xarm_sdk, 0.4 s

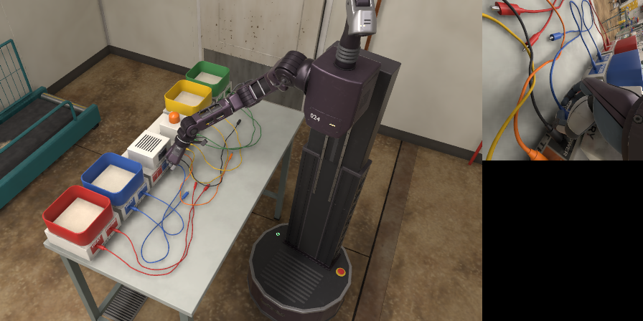R 290 -532 30, -14 -42 -90, 95 20 -24, 3, tips 15 28 89, 15 51 91, 6 37 58, -8 34 51, -17 33 46. Base. Camera 1134 377 1262, -59 -40 -70, -59 80 4
arm.set_servo_cartesian([289.8, -531.7, 30.1, -165.0, 21.5, 107.5])
arm.set_gripper_position(36)
arm.move_thumb(14.9, 27.8, 89.5)
arm.move_index(15.5, 50.7, 90.7)
arm.move_middle(5.6, 36.9, 57.8)
arm.move_ring(-7.8, 33.8, 51.3)
arm.move_little(-17.3, 33.2, 46.2)
base.move(0.0, 0.0, 0.0)

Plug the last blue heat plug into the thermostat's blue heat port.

arm.set_servo_cartesian([297.2, -511.3, 58.5, -166.3, 22.6, 98.9])
arm.set_gripper_position(171)
arm.move_thumb(13.6, 18.6, 91.0)
arm.move_index(13.5, 60.1, 91.7)
arm.move_middle(5.6, 36.3, 62.2)
arm.move_ring(-8.8, 33.9, 55.4)
arm.move_little(-18.3, 33.2, 50.2)
base.move(0.0, -0.1, 0.0)
